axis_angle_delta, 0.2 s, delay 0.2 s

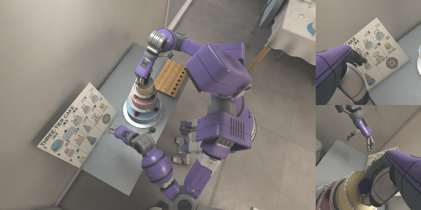R 434 -53 1095, 0 0 -100, 42 91 0, 32, tips 15 22 124, 23 68 125, 6 69 125, -10 43 56. L 478 220 973, 17 -6 -98, -92 35 -18, 96, tips 15 18 120, 21 -110 123, 4 -111 123, -13 -112 119. Base. Camera 325 461 1901, 1 -44 -90, -98 -20 8

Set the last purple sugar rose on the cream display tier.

right position: 0.0 0.0 0.8; rotation: -0.35 0.83 0.44 0.1; gripper: 3.7; thumb: 0.0 -0.3 0.0; index: 0.0 0.3 0.0; middle: 0.0 0.3 0.1; ring: 0.0 -0.1 0.1
left position: 0.0 0.0 0.0; thumb: 0.0 0.0 0.0; index: 0.0 -0.3 -0.2; middle: 0.0 0.0 0.0; ring: 0.0 0.0 0.0
